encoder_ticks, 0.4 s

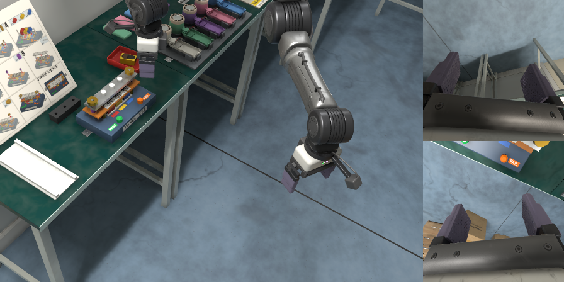R joints -59 -6 -25 124 -26 -70 134, 17 -79 219, 0 0 -100, -90 44 0, 80. L joints 21 -2 -19 71 5 -91 19, 513 105 212, 0 0 -100, 0 -100 0, 94. Torso joints 688. Base. Camera 906 -474 1022, -53 39 -75, 48 87 12
1380,1980,1766,3457,1756,1249,3569,80,2290,2020,1830,2850,2101,1008,2263,94,688,0,0,2048

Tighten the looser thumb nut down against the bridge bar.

1399,1976,1766,3457,1759,1231,3644,80,2290,2020,1830,2850,2101,1008,2263,94,688,0,0,2048
